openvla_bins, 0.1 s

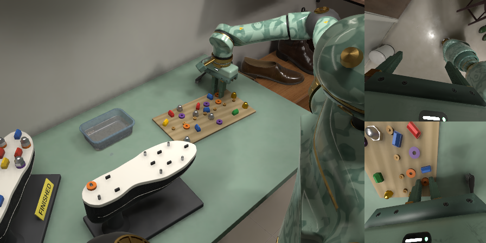R 124 -101 1289, -3 76 65, -73 -46 50, 20. L 32 452 224, -2 75 66, 23 -63 74, 110. Base. Camera 787, 2 -75 -66

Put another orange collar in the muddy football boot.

128 128 128 128 128 128 0 128 128 128 128 128 128 255 128 128 128
